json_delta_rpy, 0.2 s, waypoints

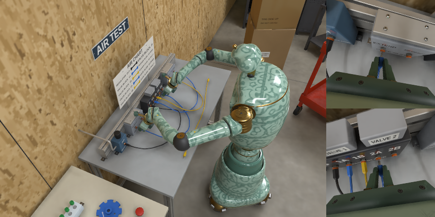R 627 -96 63, 51 -4 -86, -8 -100 0, 13. L 655 248 64, 51 -4 -86, -8 -100 0, 13. Base. Camera 75 1181 1358, 28 -63 -72, -93 -35 -6

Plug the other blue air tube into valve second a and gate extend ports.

{"right": {"position": {"x": 7.2, "y": -0.6, "z": 0.6}, "rotation": {"roll": 0.0, "pitch": -0.1, "yaw": 0.0}, "grip": 0.00}, "left": {"position": {"x": 7.4, "y": 0.2, "z": 0.3}, "rotation": {"roll": 0.0, "pitch": -0.2, "yaw": 0.0}, "grip": 0.00}}
